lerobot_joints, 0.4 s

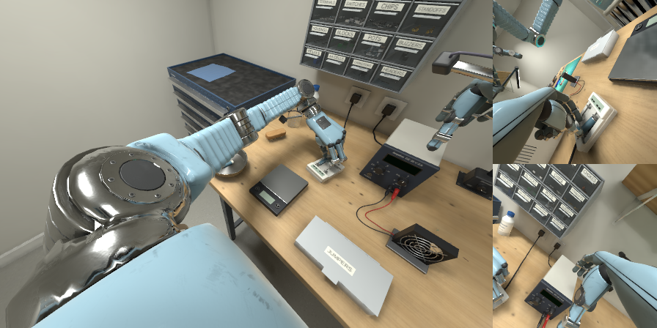R joints 84 40 -46 104 45 -99 66, 598 -16 274, 0 0 -100, 100 0 0, 108, tips 16 23 126, 25 155 127, 7 155 127, -11 156 122, -28 156 103. L joints 59 40 -24 47 102 -90 -108, 607 163 53, 30 -11 -95, 27 96 -3, 12, tips 16 -76 127, 26 -105 128, 7 -105 128, -9 -63 71, -20 -61 62. Torso joints 389. Camera 100 58 485, 45 49 -75, 73 -68 0
{"right_j1.pos": 84.0, "right_j2.pos": 39.7, "right_j3.pos": -45.7, "right_j4.pos": 103.9, "right_j5.pos": 44.5, "right_j6.pos": -99.4, "right_j7.pos": 65.6, "right_grip.pos": 100, "right_thumb_x.pos": 16.1, "right_thumb_y.pos": 22.8, "right_thumb_z.pos": 126.3, "right_index_x.pos": 24.9, "right_index_y.pos": 155.3, "right_index_z.pos": 127.3, "right_middle_x.pos": 6.5, "right_middle_y.pos": 155.1, "right_middle_z.pos": 127.3, "right_ring_x.pos": -11.4, "right_ring_y.pos": 155.8, "right_ring_z.pos": 122.5, "right_little_x.pos": -28.0, "right_little_y.pos": 155.9, "right_little_z.pos": 103.0, "left_j1.pos": 58.7, "left_j2.pos": 39.5, "left_j3.pos": -24.0, "left_j4.pos": 46.8, "left_j5.pos": 101.8, "left_j6.pos": -89.5, "left_j7.pos": -107.7, "left_grip.pos": 11, "left_thumb_x.pos": 15.7, "left_thumb_y.pos": -76.3, "left_thumb_z.pos": 127.0, "left_index_x.pos": 25.6, "left_index_y.pos": -104.9, "left_index_z.pos": 127.7, "left_middle_x.pos": 7.0, "left_middle_y.pos": -104.9, "left_middle_z.pos": 127.6, "left_ring_x.pos": -9.2, "left_ring_y.pos": -62.7, "left_ring_z.pos": 71.1, "left_little_x.pos": -20.5, "left_little_y.pos": -60.8, "left_little_z.pos": 62.2, "t1.pos": 389.4}

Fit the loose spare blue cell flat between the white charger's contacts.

{"right_j1.pos": 84.0, "right_j2.pos": 39.7, "right_j3.pos": -45.7, "right_j4.pos": 103.9, "right_j5.pos": 44.5, "right_j6.pos": -99.4, "right_j7.pos": 65.6, "right_grip.pos": 100, "right_thumb_x.pos": 16.1, "right_thumb_y.pos": 22.8, "right_thumb_z.pos": 126.3, "right_index_x.pos": 24.9, "right_index_y.pos": 155.3, "right_index_z.pos": 127.3, "right_middle_x.pos": 6.6, "right_middle_y.pos": 155.1, "right_middle_z.pos": 127.3, "right_ring_x.pos": -11.4, "right_ring_y.pos": 155.8, "right_ring_z.pos": 122.5, "right_little_x.pos": -28.0, "right_little_y.pos": 155.9, "right_little_z.pos": 103.0, "left_j1.pos": 62.6, "left_j2.pos": 38.2, "left_j3.pos": -25.3, "left_j4.pos": 40.4, "left_j5.pos": 101.3, "left_j6.pos": -92.4, "left_j7.pos": -107.4, "left_grip.pos": 0, "left_thumb_x.pos": 15.8, "left_thumb_y.pos": -82.6, "left_thumb_z.pos": 125.5, "left_index_x.pos": 25.6, "left_index_y.pos": -97.4, "left_index_z.pos": 127.2, "left_middle_x.pos": 7.0, "left_middle_y.pos": -97.3, "left_middle_z.pos": 127.2, "left_ring_x.pos": -9.4, "left_ring_y.pos": -62.7, "left_ring_z.pos": 72.0, "left_little_x.pos": -19.6, "left_little_y.pos": -61.1, "left_little_z.pos": 63.2, "t1.pos": 389.4}
